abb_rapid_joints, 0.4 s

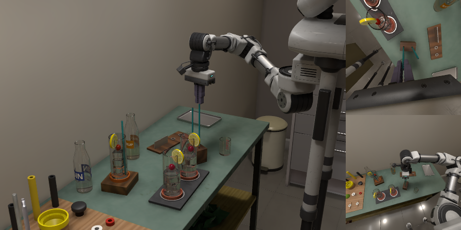R joints 44 106 -64 123 -62 101 10, 567 130 1113, -1 1 -100, 97 -26 -1, 6. Torso joints 652. Base. Camera -78 1536 1701, 44 -81 -39, -88 -47 -1
MoveAbsJ [44.4,105.7,-63.9,122.5,-61.5,101.5,10.1], vmax, fine, tool0;
g_MoveTo 5.7;
Set_torso [651.7];
Set_base [0.0,0.0,0.0];

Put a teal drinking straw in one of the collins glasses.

MoveAbsJ [37.9,113.1,-59.7,112.9,-55.0,105.3,11.6], vmax, fine, tool0;
g_MoveTo 7.5;
Set_base [0.1,0.1,0.0];
